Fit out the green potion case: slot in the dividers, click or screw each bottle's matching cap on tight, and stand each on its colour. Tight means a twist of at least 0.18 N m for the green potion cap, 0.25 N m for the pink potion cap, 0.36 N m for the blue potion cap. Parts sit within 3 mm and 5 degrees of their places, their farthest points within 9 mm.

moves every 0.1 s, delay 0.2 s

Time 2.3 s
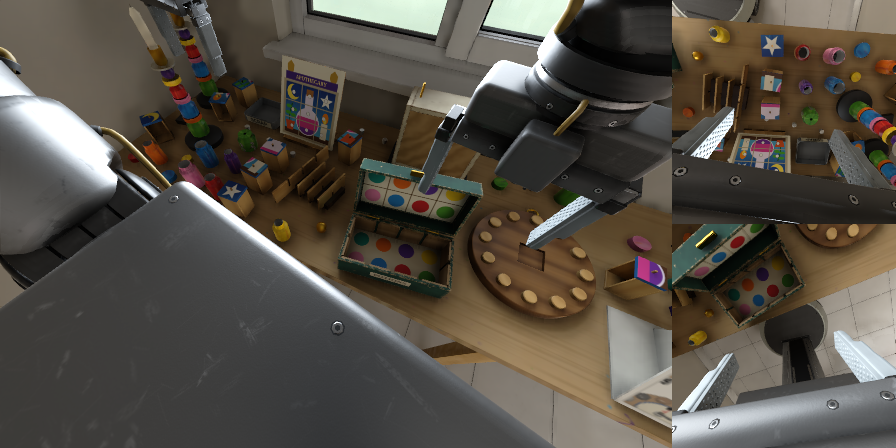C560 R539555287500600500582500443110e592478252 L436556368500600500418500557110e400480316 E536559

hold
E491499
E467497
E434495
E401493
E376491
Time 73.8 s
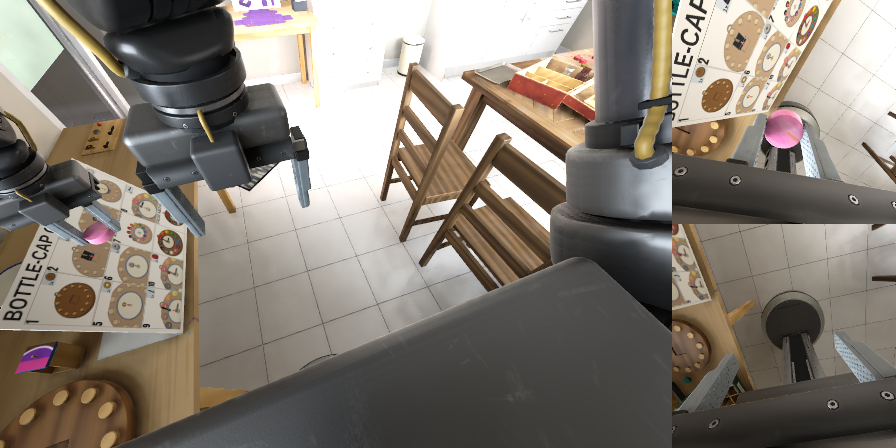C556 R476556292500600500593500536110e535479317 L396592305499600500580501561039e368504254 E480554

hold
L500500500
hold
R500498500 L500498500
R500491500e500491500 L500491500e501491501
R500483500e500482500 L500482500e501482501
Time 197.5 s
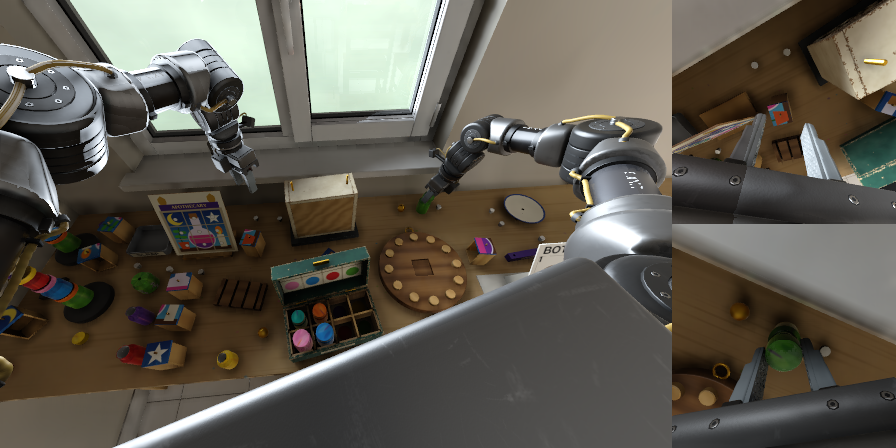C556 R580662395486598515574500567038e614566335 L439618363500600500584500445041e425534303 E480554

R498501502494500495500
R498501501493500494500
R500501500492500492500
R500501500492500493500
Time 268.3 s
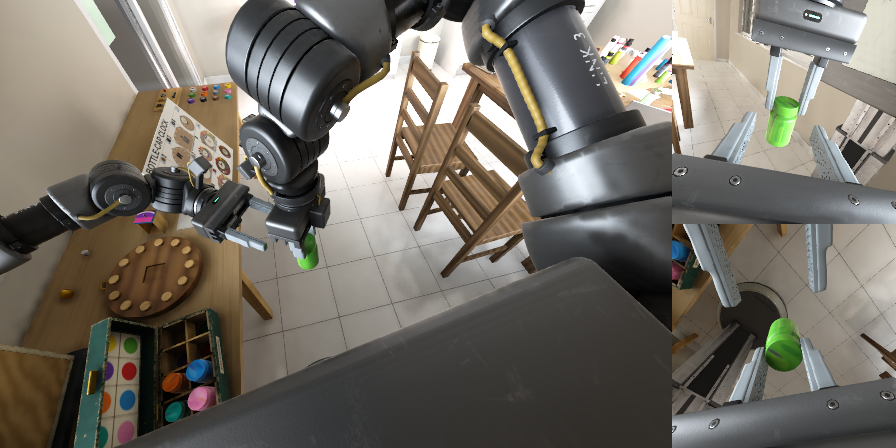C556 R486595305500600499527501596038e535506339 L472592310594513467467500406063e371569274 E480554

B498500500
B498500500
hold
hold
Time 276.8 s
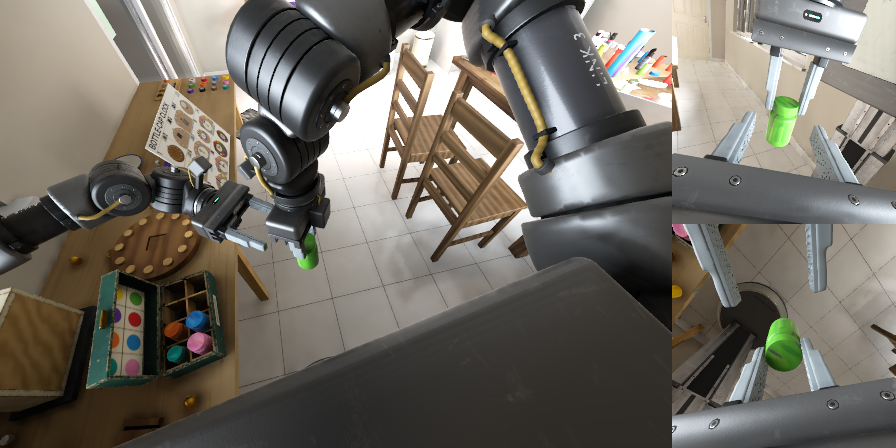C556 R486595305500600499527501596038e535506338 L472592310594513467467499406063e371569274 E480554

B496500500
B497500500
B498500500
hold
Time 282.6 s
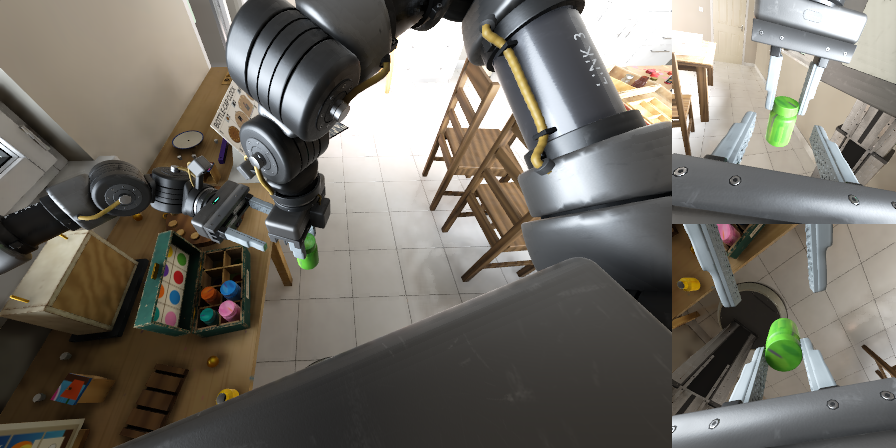C556 R486595305500600499527501596038e535506339 L472592310594513467467500406063e371569274 E480554

B500500509
B500500509
B500500509
B500500509
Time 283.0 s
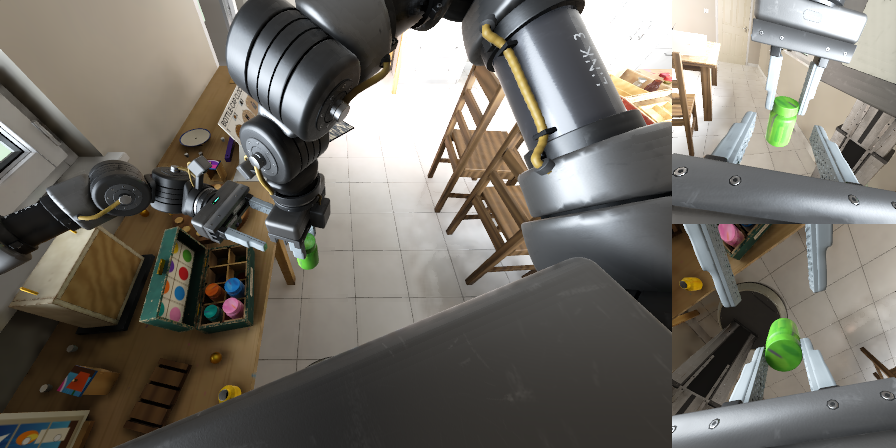C556 R486595305500600499527501596038e535506339 L472592310594513467467500406063e371569274 E480554

B500500509
B500500509
B500500508
B500500508
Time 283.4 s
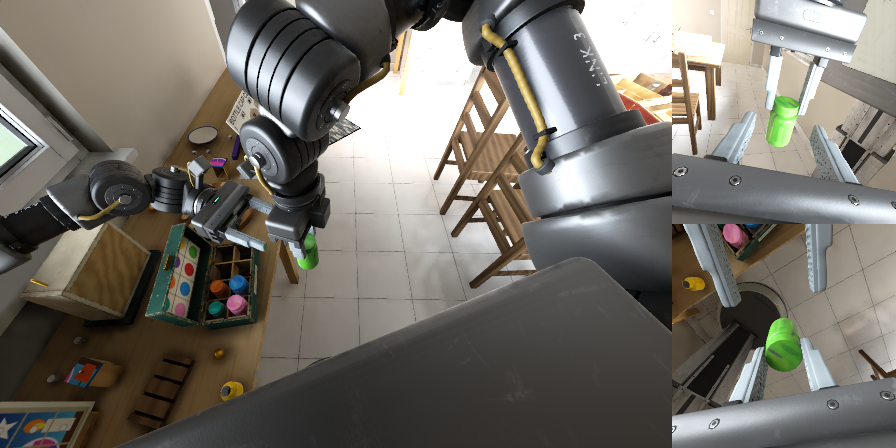C556 R486595305500600499527501596038e535506339 L472592310594513467467500406063e371569274 E480554

B500500508
B500500508
B500500507
B500500507
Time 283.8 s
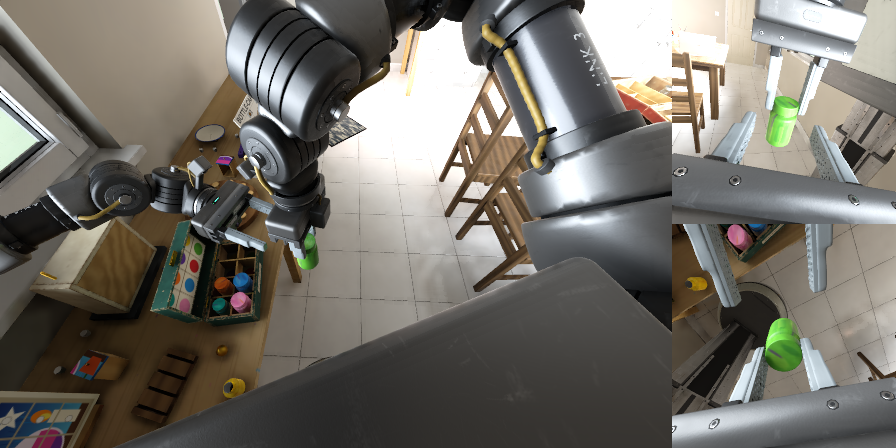C556 R486595305500600499527501596038e535506339 L472592310594513467467500406063e371569274 E480554

B500500506
B500500506
B500500505
B500500505
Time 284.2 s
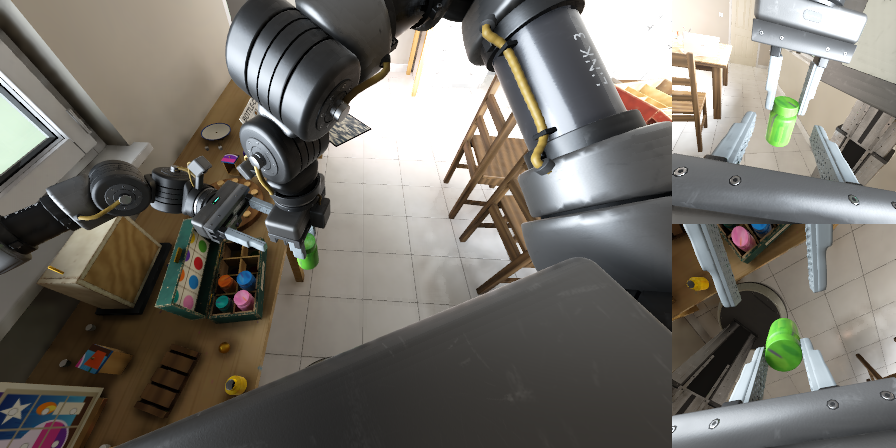C556 R486595305500600499527501596038e535506339 L472592310594513467467500406063e371569274 E480554

B500500504
B500500504
hold
B500500502
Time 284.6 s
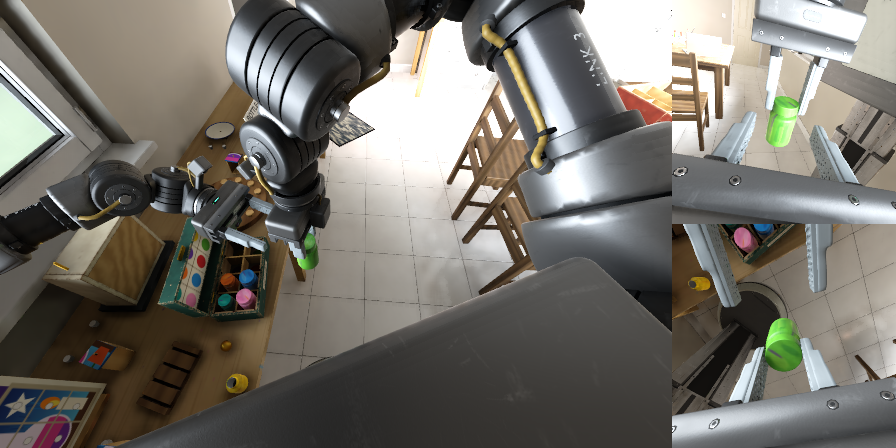C556 R486595305500600499527501596038e535506339 L472592310594513467467500406063e371569274 E480554

hold
hold
hold
B500500501
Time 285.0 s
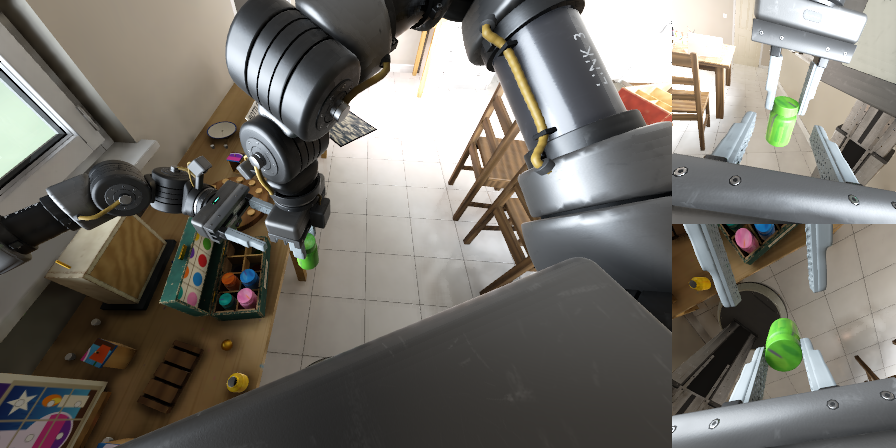C556 R486595305500600499527501596038e535506339 L472592310594513467467500406063e371569274 E480554

B500500502
B500500503
B500500503
B500500504
B500500505
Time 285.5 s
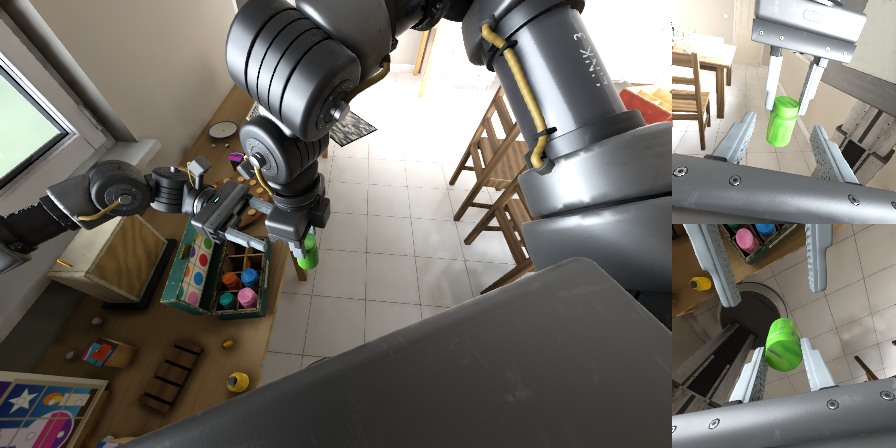C556 R486595305500600499527501596038e535506339 L472592310594513467467500406063e371569274 E480554

B500500505
B500500505
B500500506
B500500507
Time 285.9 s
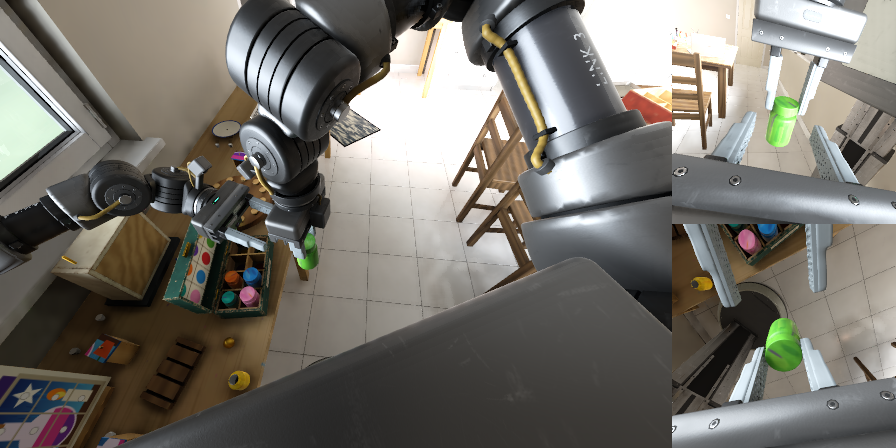C556 R486595305500600499527501596038e535506339 L472592310594513467467500406063e371569274 E480554

B500500508
B500500508
B500500508
B500500508
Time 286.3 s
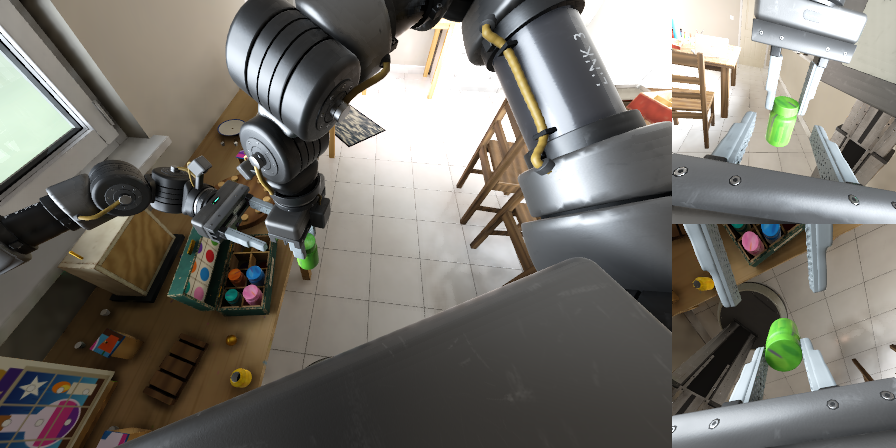C556 R486595305500600499527501596038e535506339 L472592310594513467467500406063e371569274 E480554

B500500508
B500500509
B500500509
B500500509
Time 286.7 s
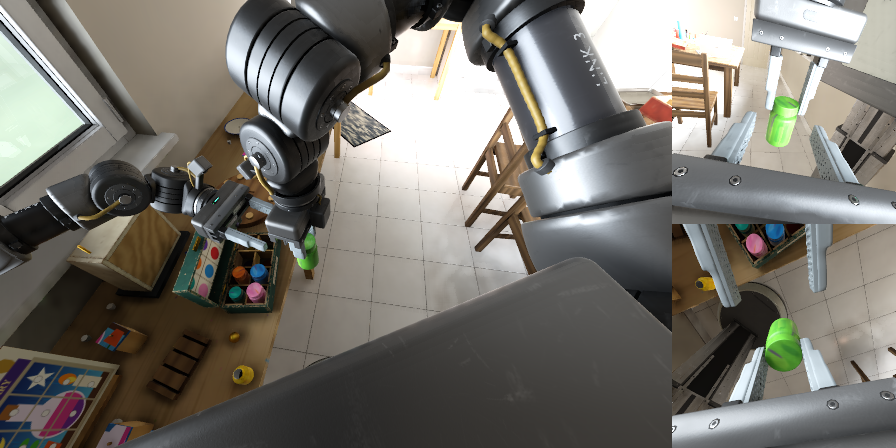C556 R486595305500600499527501596038e535506339 L472592310594513467467500406063e371569274 E480554

B500500509
B500500509
B500500508
B500500508
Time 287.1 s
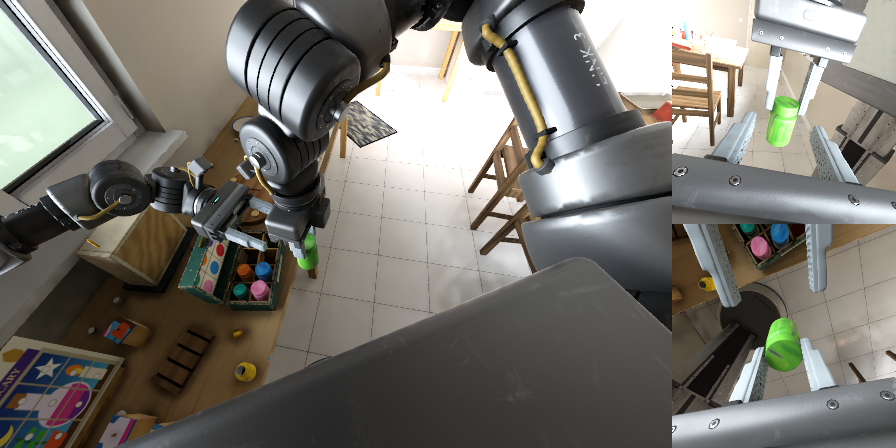C556 R486595305500600499527501596038e535506339 L472592310594513467467500406063e371569274 E480554

B500500508
B500500508
B500500508
B500500508
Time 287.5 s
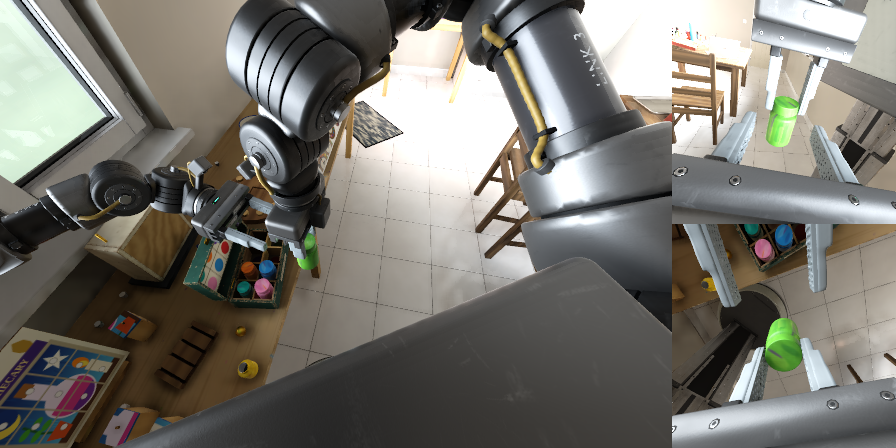C556 R486595305500600499527501596038e535506339 L472592310594513467467500406063e371569274 E480554

B500500507
B500500506
B500500505
B500500505
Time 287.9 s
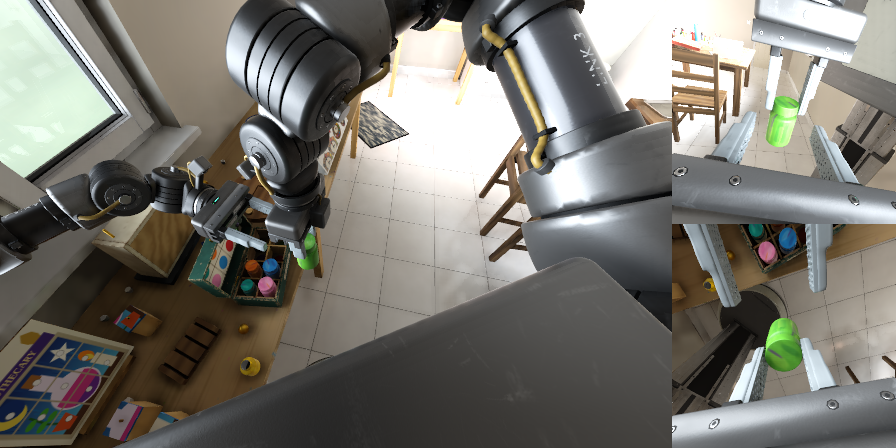C556 R486595305500600499527501596038e535506339 L472592310594513467467500406063e371569274 E480554

B500500505
B500500504
B500500503
B500500502
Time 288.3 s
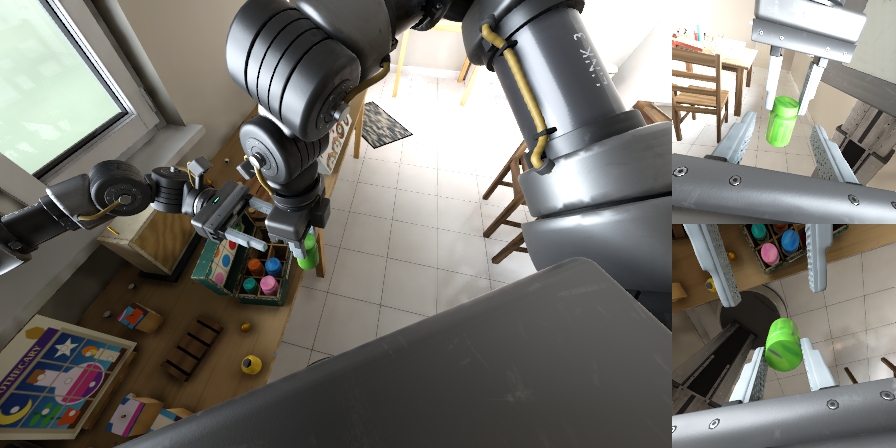C556 R486595305500600499527501596038e535506339 L472592310594513467467500406063e371569274 E480554

B500500502
hold
hold
hold
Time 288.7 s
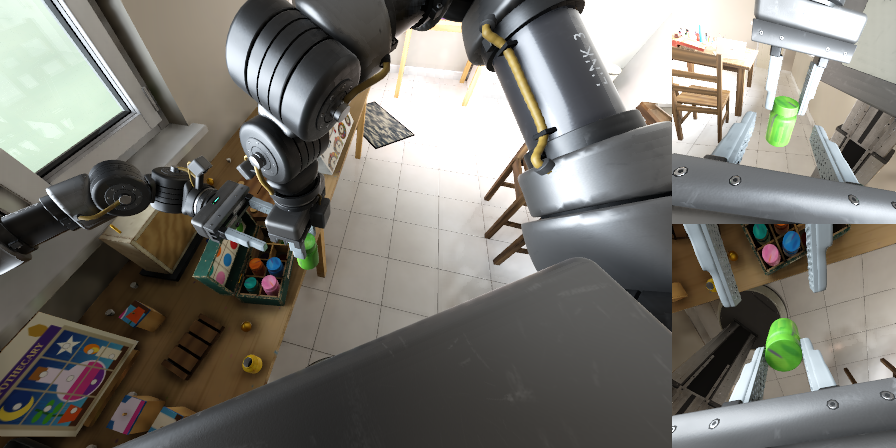C556 R486595305500600499527501596038e535506339 L472592310594513467467500406063e371569274 E480554

B500500501
B500500502
B500500503
B500500503
B500500504
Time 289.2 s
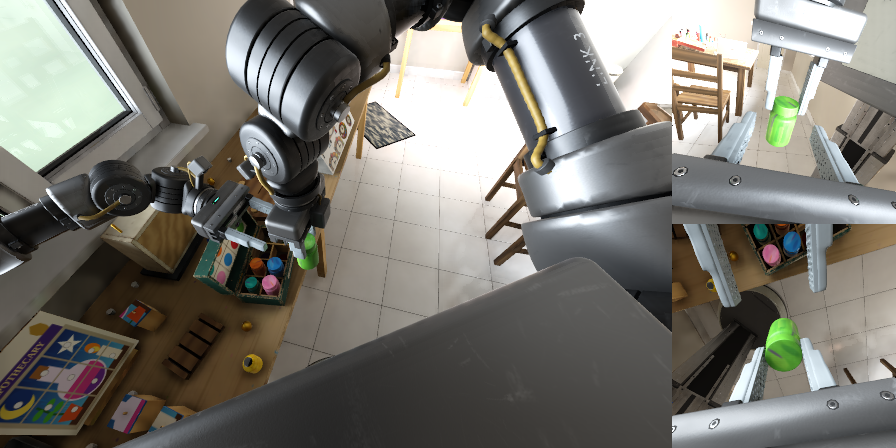C556 R486595305500600499527501596038e535506339 L472592310594513467467500406063e371569274 E480554

B500500505
B500500506
B500500506
B500500506
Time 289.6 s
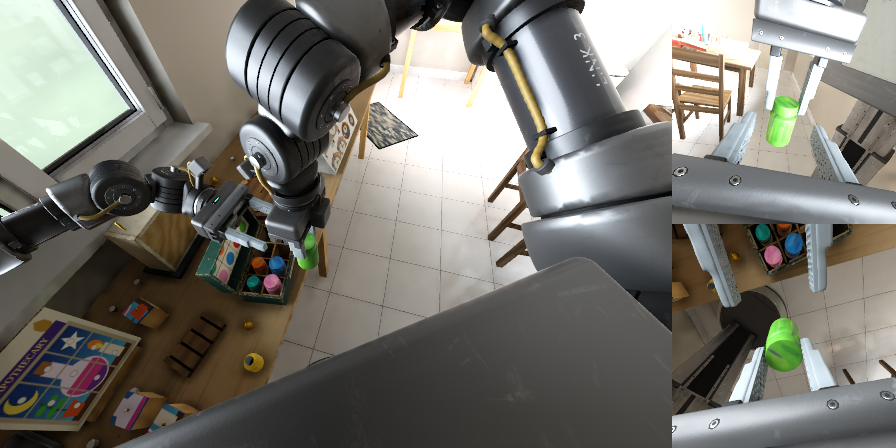C556 R486595305500600499527501596038e535506339 L472592310594513467467500406063e371569274 E480554

B500500507
B500500507
B500500508
B500500508
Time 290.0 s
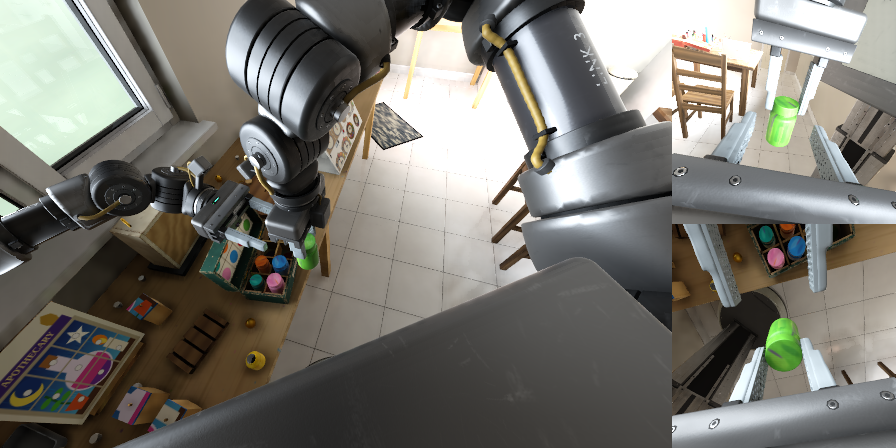C556 R486595305500600499527501596038e535506339 L472592310594513467467500406063e371569274 E480554

B500500508
B500500508
B500500509
B500500509
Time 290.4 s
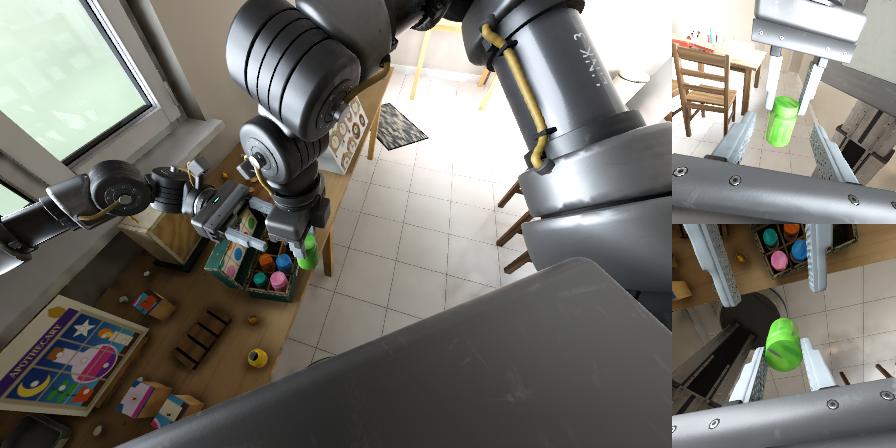C556 R486595305500600499527501596038e535506339 L472592310594513467467500406063e371569274 E480554

B500500509
B500500509
B500500509
B500500509
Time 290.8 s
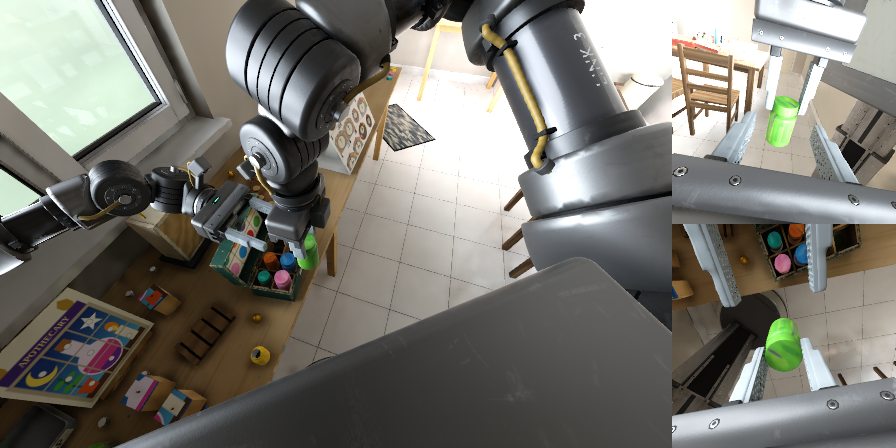C556 R486595305500600499527501596038e535506339 L472592310594513467467500406063e371569274 E480554

B500500508
B500500508
B500500508
B500500508
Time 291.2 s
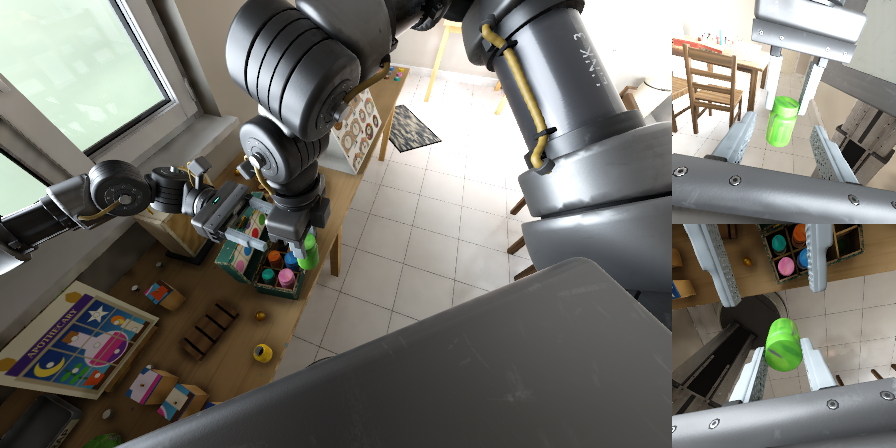C556 R486595305500600499527501596038e535506339 L472592310594513467467500406063e371569274 E480554

B500500507
B500500507
B500500506
B500500506
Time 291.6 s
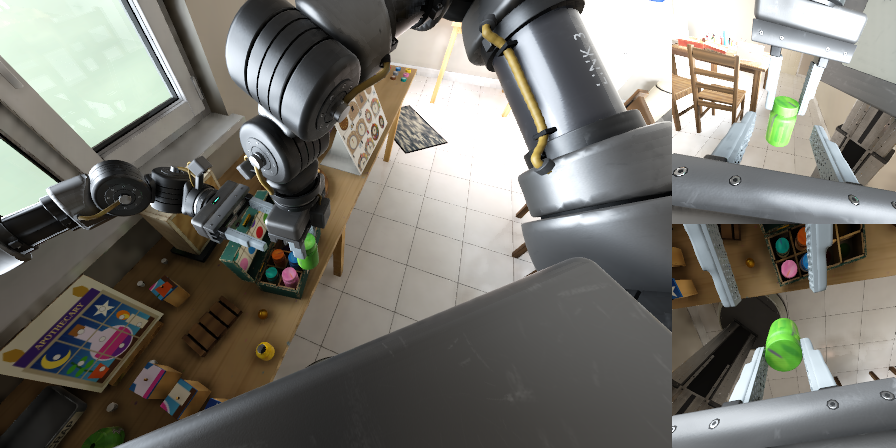C556 R486595305500600499527501596038e535506339 L472592310594513467467500406063e371569274 E480554

B500500505
B500500505
B500500504
B500500503
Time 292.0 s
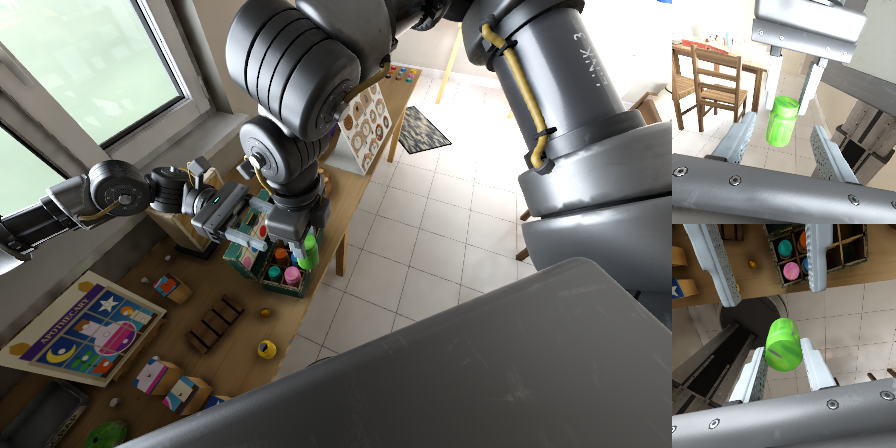C556 R486595305500600499527501596038e535506339 L472592310594513467467500406063e371569274 E480554

B500500502
hold
B500500501
hold
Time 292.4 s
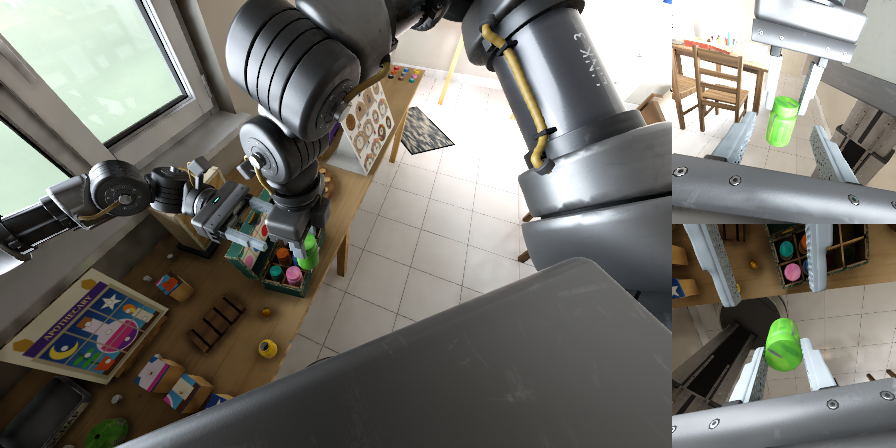C556 R486595305500600499527501596038e535506339 L472592310594513467467500406063e371569274 E480554

hold
B500500501
B500500502
B500500503
B500500503
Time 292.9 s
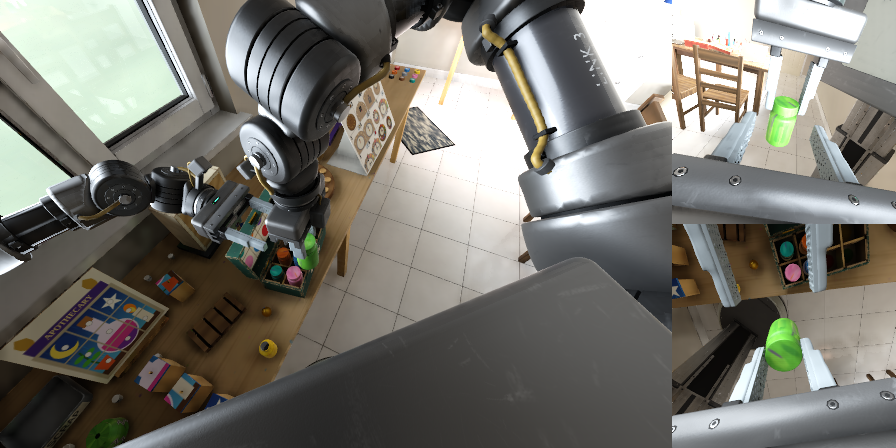C556 R486595305500600499527501596038e535506339 L472592310594513467467500406063e371569274 E480554

B500500504
B500500505
B500500506
B500500506
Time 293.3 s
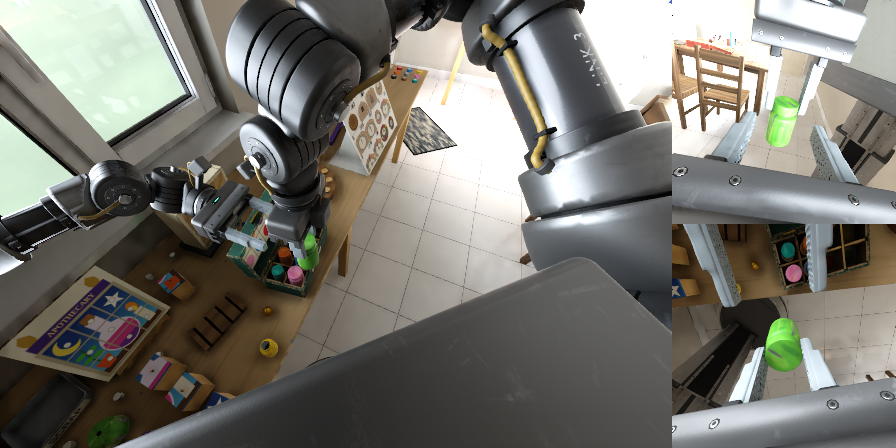C556 R486595305500600499527501596038e535506339 L472592310594513467467500406063e371569274 E480554

B500500506
B500500507
B500500507
B500500508
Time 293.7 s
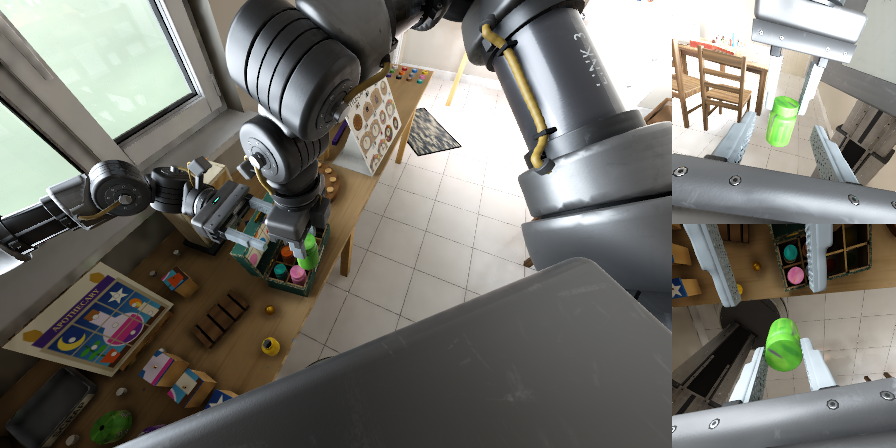C556 R486595305500600499527501596038e535506339 L472592310594513467467500406063e371569274 E480554

B500500508
B500500508
B500500508
B500500509
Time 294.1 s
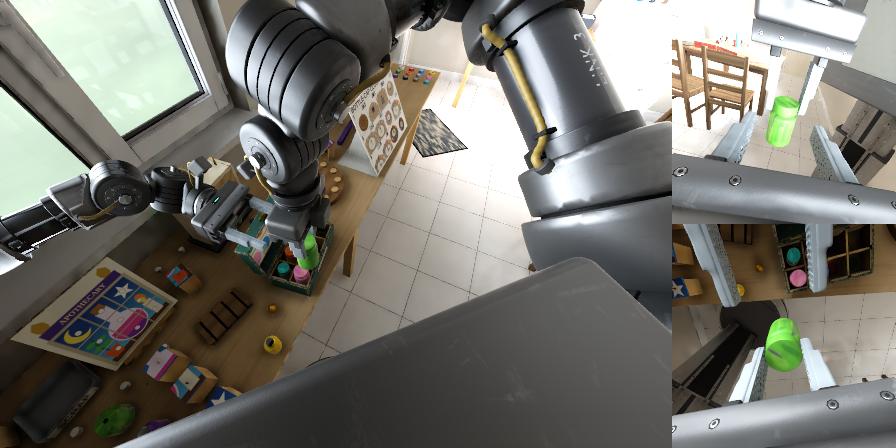C556 R486595305500600499527501596038e535506339 L472592310594513467467500406063e371569274 E480554

B500500509
B500500509
B500500509
B500500509
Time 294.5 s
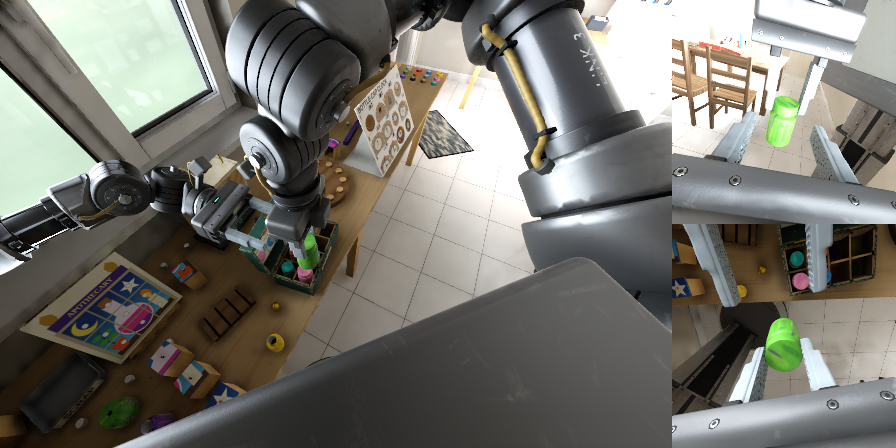C556 R486595305500600499527501596038e535506339 L472592310594513467467500406063e371569274 E480554

B500500509
B500500508
B500500508
B500500508
